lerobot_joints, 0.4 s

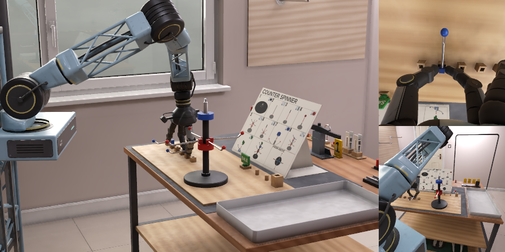R joints -1 59 56 105 -67 52 -23, 578 430 53, 6 2 -100, -38 92 0, 12, tips 0 -19 176, 30 125 157, 0 17 178, -30 125 157. Torso joints 479. Base. Camera 564 -1870 702, 1 97 -24, 100 -1 -1
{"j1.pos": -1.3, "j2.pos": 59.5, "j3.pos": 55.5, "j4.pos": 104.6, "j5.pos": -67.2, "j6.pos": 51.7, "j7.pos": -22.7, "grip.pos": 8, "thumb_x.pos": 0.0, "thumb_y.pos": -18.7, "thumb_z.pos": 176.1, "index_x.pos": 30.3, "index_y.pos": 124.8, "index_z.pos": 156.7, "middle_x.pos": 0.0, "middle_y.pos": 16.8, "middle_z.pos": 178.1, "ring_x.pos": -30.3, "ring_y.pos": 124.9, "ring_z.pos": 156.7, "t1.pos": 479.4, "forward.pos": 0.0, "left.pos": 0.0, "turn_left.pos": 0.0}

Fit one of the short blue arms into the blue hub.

{"j1.pos": -1.1, "j2.pos": 59.0, "j3.pos": 55.9, "j4.pos": 104.7, "j5.pos": -66.7, "j6.pos": 52.0, "j7.pos": -23.0, "grip.pos": 0, "thumb_x.pos": 0.0, "thumb_y.pos": -2.9, "thumb_z.pos": 169.4, "index_x.pos": 30.3, "index_y.pos": 117.8, "index_z.pos": 162.7, "middle_x.pos": 0.0, "middle_y.pos": -6.7, "middle_z.pos": 167.6, "ring_x.pos": -30.3, "ring_y.pos": 117.9, "ring_z.pos": 162.8, "t1.pos": 479.5, "forward.pos": 0.0, "left.pos": 0.0, "turn_left.pos": 0.0}
